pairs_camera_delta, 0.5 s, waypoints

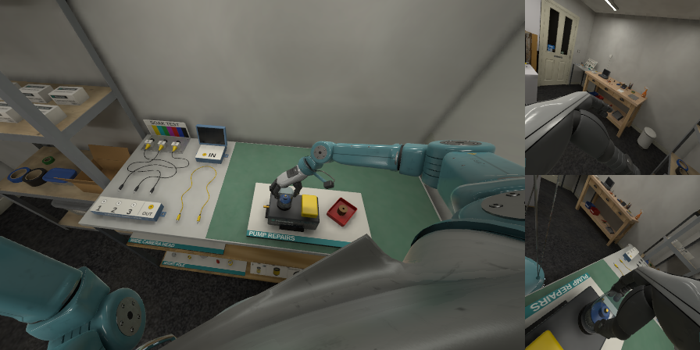R 87 74 716, 1 63 77, -100 6 -4, 47, tips 16 15 124, 21 76 125, 5 78 125. L -538 62 226, -68 -12 72, 62 -61 49, 96, tips 15 12 123, 21 -106 124, 4 -106 125. Base. Head -26 51. Camera 1573, 0 -63 -77

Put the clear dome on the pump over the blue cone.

R: position x=-2 y=+0 z=+1 rotation rx=+0.0 ry=+25.8 rz=+31.9 grip=-15 thumb thumb_x=+2 thumb_y=+40 thumb_z=-12 index index_x=-1 index_y=-26 index_z=-7 middle middle_x=+0 middle_y=-15 middle_z=-3 | L: position x=+0 y=+0 z=+1 rotation rx=-0.1 ry=+0.0 rz=+0.0 | base forward=+0 left=+0 turn_left=+0.0
